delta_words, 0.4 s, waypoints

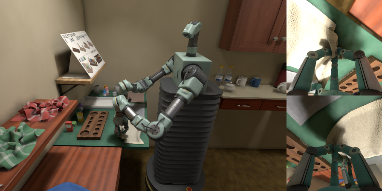R -137 642 972, -10 99 -14, 51 -7 -86, 0, tips 0 -11 145, 6 4 143, -4 4 142. L -127 677 845, -2 100 6, -50 4 -87, 7, tips 0 14 144, 9 -5 143, -9 -4 143. Base. Camera 1511, 2 43 90, 100 -4 0

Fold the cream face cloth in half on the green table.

R left 37 down 45 near 1 tipaway 3 tipright 5 open 10t500519489i479488484m517488486 L left 7 down 12 tipnear 3 tipright 1 close 3t500482490i479512485m520511486 B500500500
